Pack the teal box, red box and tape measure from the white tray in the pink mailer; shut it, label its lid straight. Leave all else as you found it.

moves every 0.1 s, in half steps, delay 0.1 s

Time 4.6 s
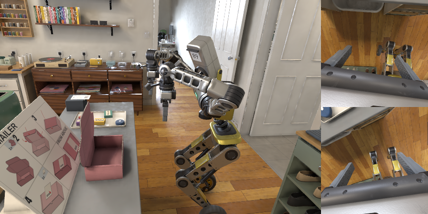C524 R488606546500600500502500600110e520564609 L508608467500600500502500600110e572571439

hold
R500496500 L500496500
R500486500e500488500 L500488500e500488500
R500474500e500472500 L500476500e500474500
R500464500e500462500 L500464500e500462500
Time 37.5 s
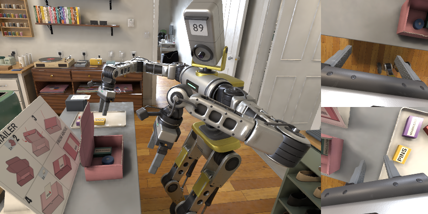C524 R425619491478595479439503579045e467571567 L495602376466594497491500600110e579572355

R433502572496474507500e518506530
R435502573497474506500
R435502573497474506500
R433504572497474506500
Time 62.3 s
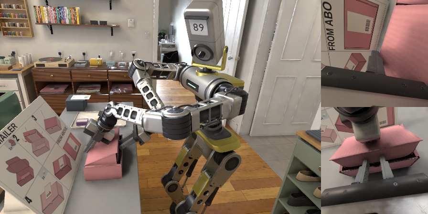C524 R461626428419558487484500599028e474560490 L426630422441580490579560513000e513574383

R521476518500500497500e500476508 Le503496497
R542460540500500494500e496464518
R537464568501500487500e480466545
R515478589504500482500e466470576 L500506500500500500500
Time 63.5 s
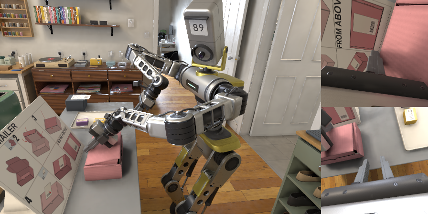C524 R468614475442581490483500599029e463547538 L426629422426566488565575511000e516577380

L499498499497500520500
R500500500 L500498497497500517500
L500498497497500514500
L500502500499502510500
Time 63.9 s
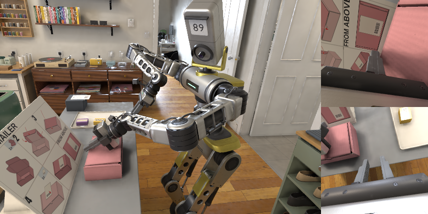C524 R468613477443582491484500599029e464547542 L426628423416553486552585509000e518580378

L499502499499500507500
hold
hold
hold
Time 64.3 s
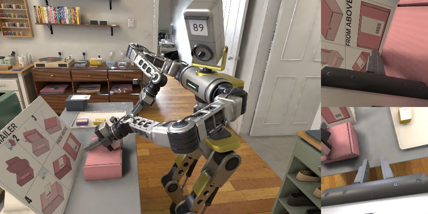C524 R468613477443582491484500599029e463547541 L426628423414549486549587508000e518582378

R459502521516484510500 L497474497517476494521
R419504541528470520500 L496446493535452487530
R406506551531466523500 L507442490541442485500
R409506548532466524500e515500561 L526458480540440483500e486480517
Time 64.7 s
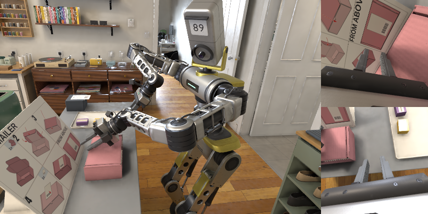C524 R457614483437577493471485595029e465548551 L425621422422558476549580534030e515579381

R409504545532466524500e518498555 L543472469540442483500e496484501
R409504545532466524500e518510558 L552480465541442485500e509492492
R409506545532466524500e517532565 L558484462541442485500e513496484
R409506545532466524497e518554569 L558484462541442482500
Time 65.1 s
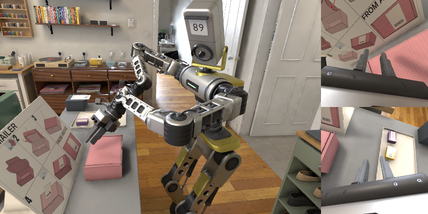C524 R439615491427568493455460580029e468549561 L434615416441574467535561571030e515577381

R411504546532466524497e524558572 L557484463541442482500
R411504546531466526500e528550562 L558484465541442482500
R409506545531466526500e530546555 L560484466540442483500
R411506544532466524500e527536544 L557484466541440485500
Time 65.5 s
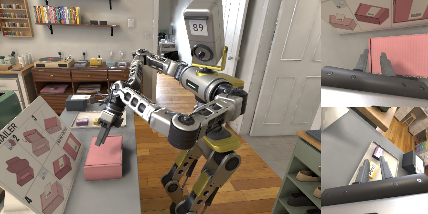C524 R419616501418555487447434554026e473560575 L447612408466590473504531595030e519577377

R411504544532466524500e524530535 L557484469542440483500e535488468
R412504542532464524500 L552484470540446483500e540480466
R412506542532464524500 L531488483523468489500e523482480
R411506541531466526500 L510496496507490496500
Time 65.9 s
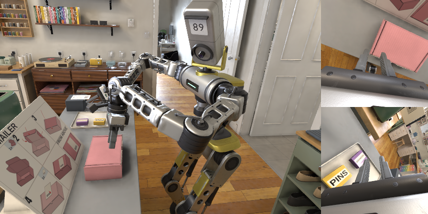C524 R399617511413544477451415522026e477566583 L460608402485599492463502593030e526575370

R411506541530466524500 L500500500
R419504538530468521500 L499498499500500500500
R453502521518480513500
R486502506
